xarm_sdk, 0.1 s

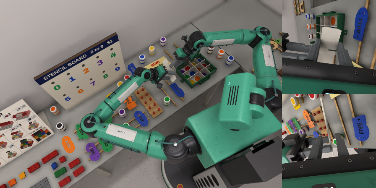R 518 -3 218, 5 57 -82, -7 -82 -57, 30. L 483 37 187, -7 -82 -58, 6 57 -82, 39. Base. Camera -45 404 1221, 43 -14 -89, -42 -90 -7
right.set_servo_cartesian([517.9, -3.3, 217.9, -145.1, 0.1, -4.9])
right.set_gripper_position(230)
left.set_servo_cartesian([483.5, 37.4, 187.0, -125.1, 0.7, 174.9])
left.set_gripper_position(300)
base.move(0.0, 0.0, 0.0)

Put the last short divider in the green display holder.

right.set_servo_cartesian([519.6, 0.7, 212.0, -144.7, 0.3, -4.9])
right.set_gripper_position(184)
left.set_servo_cartesian([483.4, 37.4, 187.0, -125.1, 0.7, 174.9])
left.set_gripper_position(224)
base.move(0.0, -0.1, 0.0)
